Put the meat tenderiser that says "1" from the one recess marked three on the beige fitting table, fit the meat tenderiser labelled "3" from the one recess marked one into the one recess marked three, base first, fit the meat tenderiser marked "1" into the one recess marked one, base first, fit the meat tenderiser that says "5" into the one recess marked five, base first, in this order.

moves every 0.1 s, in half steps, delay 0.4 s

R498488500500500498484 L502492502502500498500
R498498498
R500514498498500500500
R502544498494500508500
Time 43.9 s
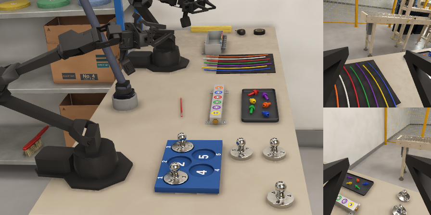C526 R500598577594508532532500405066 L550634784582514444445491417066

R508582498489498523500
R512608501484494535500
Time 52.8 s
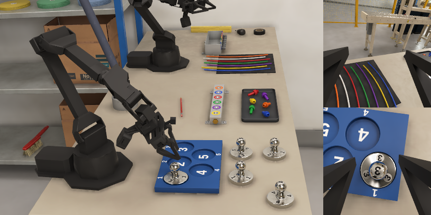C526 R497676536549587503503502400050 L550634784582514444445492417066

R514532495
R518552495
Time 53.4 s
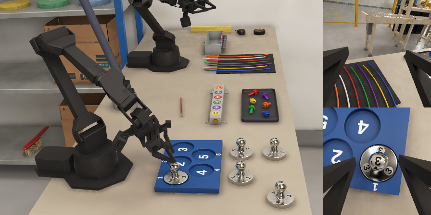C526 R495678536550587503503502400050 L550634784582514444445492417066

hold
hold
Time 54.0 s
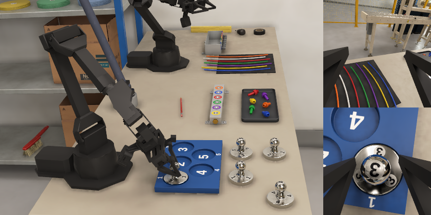C526 R498689535550586503503502400050 L550634784582514444445492417066

R498506500500500500460
R500502500
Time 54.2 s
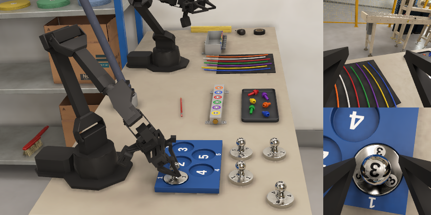C526 R498689535550586503503502400050 L550634784582514444445492417066

hold
hold
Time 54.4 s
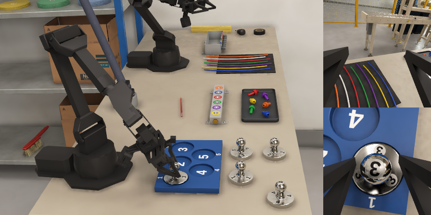C526 R498690535550587503503501400050 L550634784582514444445492417066

R500498500500500498460
R500498500500500498467
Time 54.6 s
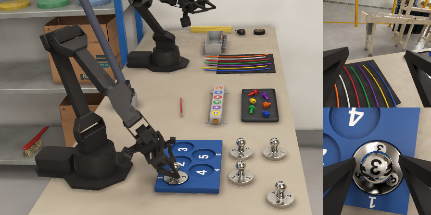C526 R497690536550587503503502400050 L550634784582514444445492417066

hold
hold
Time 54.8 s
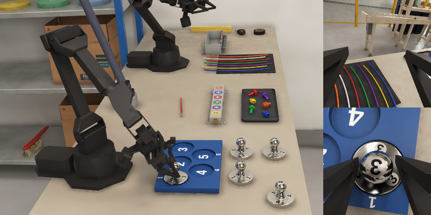C526 R497691536550587503503502400038 L550634784582514444445492417066

hold
hold
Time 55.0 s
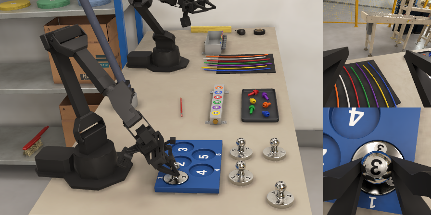C526 R497690536550587503503502400026 L550634784582514444445492417066

R512470493498502496500
R522442489496500492500
R528424499494498492500
R533416517492492490500
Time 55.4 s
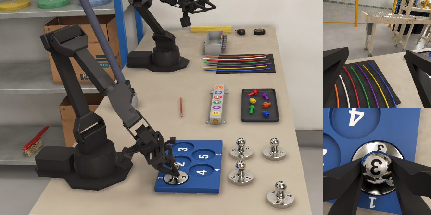C526 R497690536550586503503502400026 L550634784582514444445492417066

R530428551492482490500
R526444583494470492500
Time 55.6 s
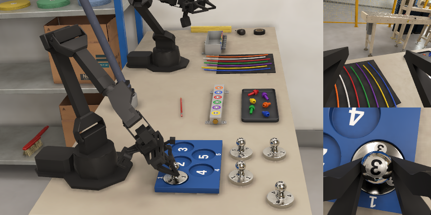C526 R497690536549587503502503400026 L550634784582514444445492417066

R529454603494462492500
R531460613494458490500
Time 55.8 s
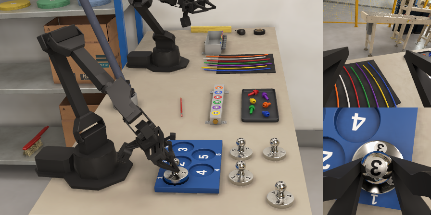C526 R498686536550587503502503400026 L550634784582514444445492417066

R533470615496458490500
R535476614496458492500
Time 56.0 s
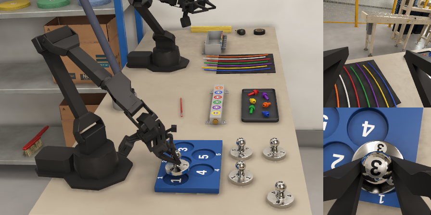C526 R499682540550587505506502400026 L550634784582514444445492417066

R537482610498460492500
R537488606498464492500
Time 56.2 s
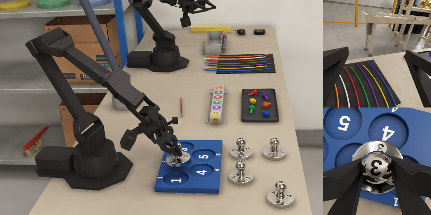C526 R500681549549587509517501401026 L550634784582514444445492417066

R530498589498474492500
R523508569500482494500
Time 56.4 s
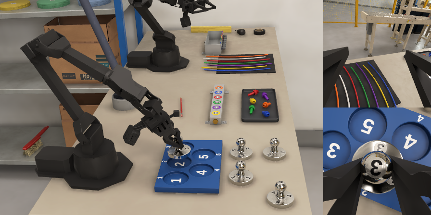C526 R501680558547587515529501404026 L550634784582514444445492417066

R518514543
R513516523
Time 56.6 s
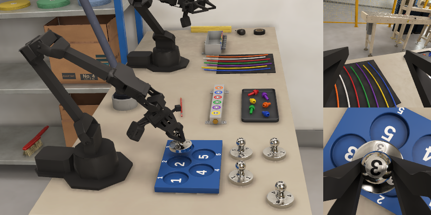C526 R502681567545587519539500408026 L550634784582514444445492417066

R511510512
R506504506500500496500
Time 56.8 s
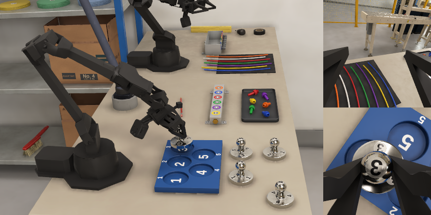C526 R503682574543587522546500411026 L550634784582514444445492417066

hold
hold
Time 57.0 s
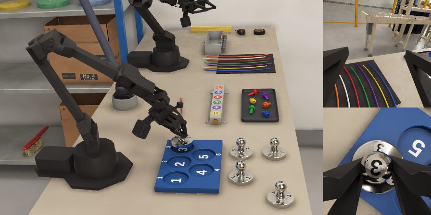C526 R504684578543587523549500413026 L550634784582514444445492417066

R512490505500500500500
R514490509500502502500
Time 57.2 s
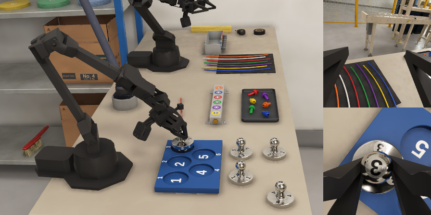C526 R504686578543587523548500412026 L550634784582514444445492417066

R512494509500500502500
R512496509
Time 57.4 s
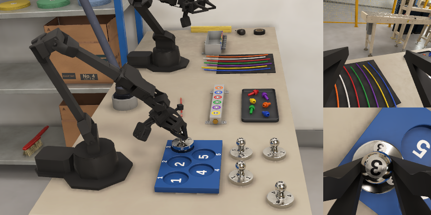C526 R504686578543587523549499413026 L550634784582514444445492417066

R512500505
R512504503
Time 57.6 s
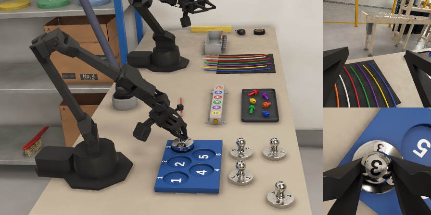C526 R503687578541588523549500413026 L550634784582514444445492417066

R508512502
R504514502500500498500
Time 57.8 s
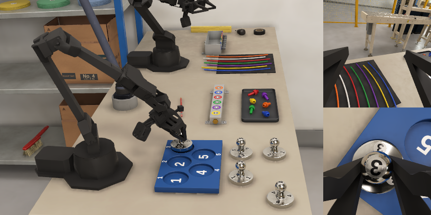C526 R503688579539589523549501413026 L550634784582514444445492417066

R506508502
hold
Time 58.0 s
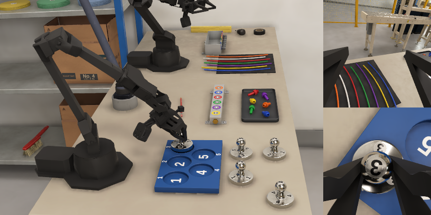C526 R504688579540589523549501413026 L550634784582514444445492417066

hold
R504498502
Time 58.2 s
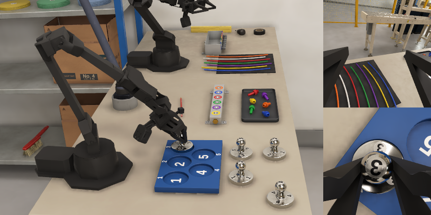C526 R503690579540589523549501413026 L550634784582514444445492417066

hold
hold
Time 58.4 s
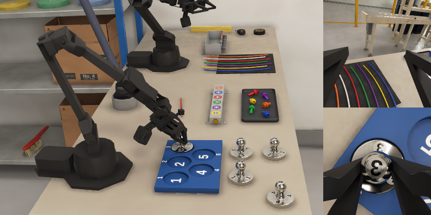C526 R504691579540589523548501413026 L550634784582514444445492417066

R508492502500500496500
hold
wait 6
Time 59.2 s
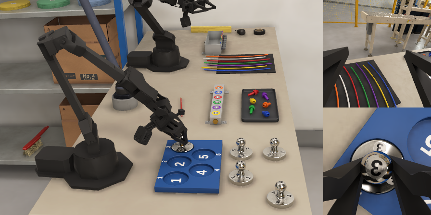C526 R504691579540589523548501412026 L550634784582514444445492417066

R508492502500500496516
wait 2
R506492502
hold
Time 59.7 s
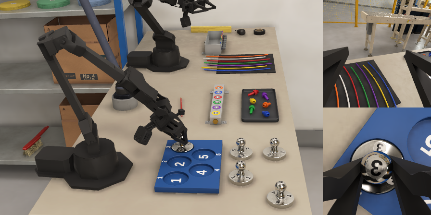C526 R504691579540589523548501412026 L550634784582514444445492417066

hold
R508468502500500496508
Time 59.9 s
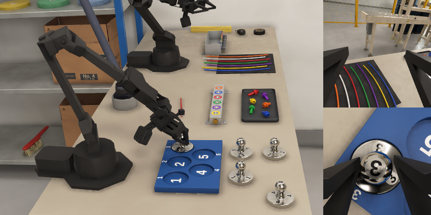C526 R504691579540589522548500412042 L550634784582514444445492417066

R510440500500500494500
R516402495500504492500
R523376487498508492500
R538376466498514494500
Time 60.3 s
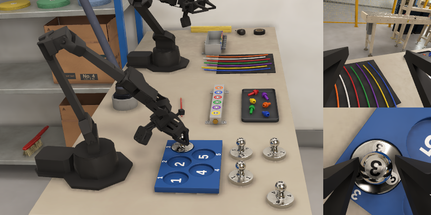C526 R504691579540589522548500413042 L550634784582514444445492417066

R558390445500520494500
R575416422500526494500
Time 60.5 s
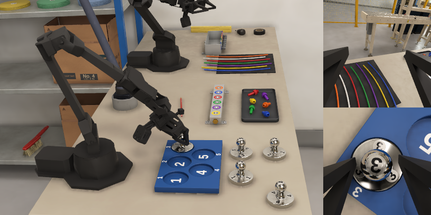C526 R503689579539589522548501412050 L550634784582514444445492417066

R586438408502528494500
R595460400502528494500
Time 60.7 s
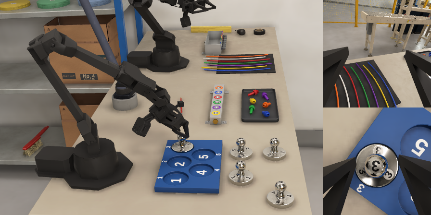C526 R504681578541589521546500411050 L550634784582514444445492417066

R601472391502530492500
R607478389502532492500
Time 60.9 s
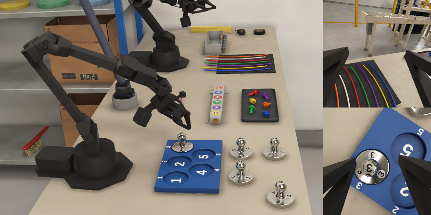C526 R507673575541589519543500410050 L550634784582514444445492417066

R609484387502532490500
R605492389502532492500
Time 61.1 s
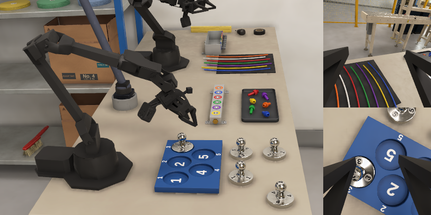C526 R512669568543589516536499407050 L550634784582514444445492417066

R597504391502530492500
R584524404500528492500
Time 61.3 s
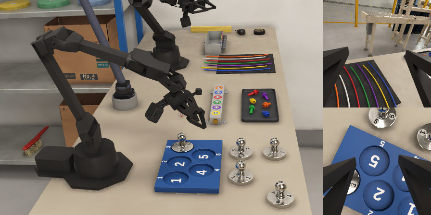C526 R519668560544589513529500404050 L550634784582514444445492417066

R569542423500526492500
R544554452500518496500
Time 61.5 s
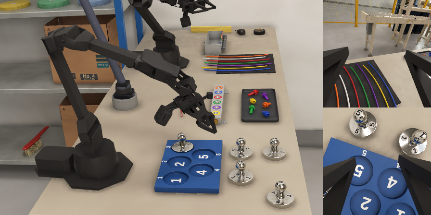C526 R526667552546588510520500402050 L550634784582514444445492417066

R521556477500512498500
R510536490
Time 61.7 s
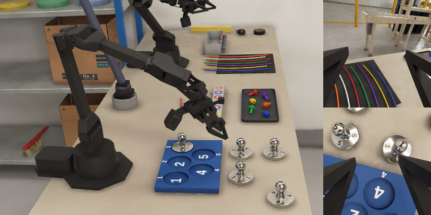C526 R533669544547588506512501401050 L550634784582514444445492417066

R502520496
hold
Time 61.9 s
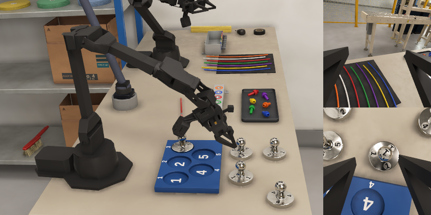C526 R538673537548588503505501400050 L550634784582514444445492417066

hold
R506514504500498498500
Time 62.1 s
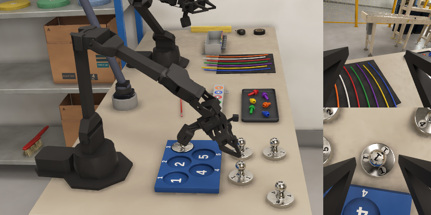C526 R540678535548588502502501400050 L550634784582514444445492417066

R510534508
R516550509500496498500
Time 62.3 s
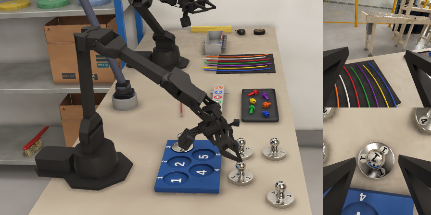C526 R540681534548588501500501400050 L550634784582514444445492417066

R521554511
R522546509
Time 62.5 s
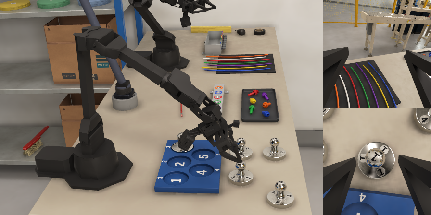C526 R540681534548588501500501400050 L550634784582514444445492417066

R518534507
R514518503
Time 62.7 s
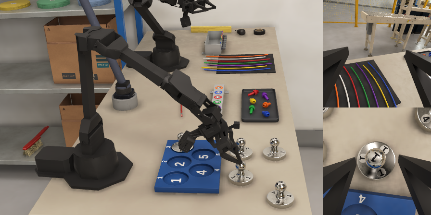C526 R541683534548588501500501400050 L550634784582514444445492417066

hold
R508496502
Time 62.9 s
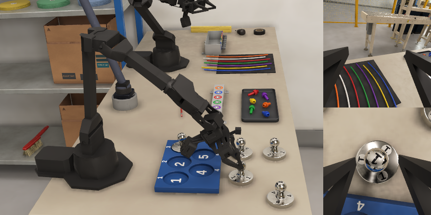C526 R542688535548588502501501400050 L550634784582514444445492417066

hold
R508492502498498496460
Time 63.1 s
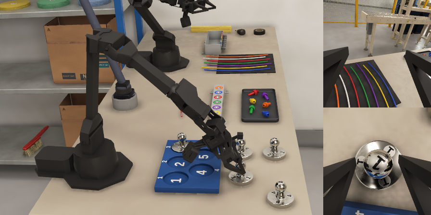C526 R543692535548588502501501400050 L550634784582514444445492417066

R508492502498498496460
R506492502498498496460
